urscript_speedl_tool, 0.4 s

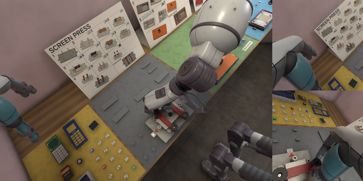R 31 577 208, 3 100 0, -100 3 -3, 11, tips 23 37 153, 23 80 154, 9 56 78. L -314 322 127, 0 100 0, 43 0 -90, 119, tips 21 14 152, 30 -130 154, 6 -130 154. Camera 648, -9 88 47, 99 10 0

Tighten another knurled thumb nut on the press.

speedl(in_tool([0.000, -0.001, 0.000, 0.01, 0.01, 0.44]), a=5) # right
rq_move(255) # right
set_thumb([0.000, 0.000, 0.000]) # right
set_index([0.000, 0.000, 0.000]) # right
set_middle([0.000, 0.000, 0.000]) # right
speedl(in_tool([0.000, 0.000, 0.000, 0.00, 0.00, 0.00]), a=5) # left
rq_move(0) # left
set_thumb([0.000, 0.000, 0.000]) # left
set_index([0.000, 0.000, 0.000]) # left
set_middle([0.000, 0.000, 0.000]) # left
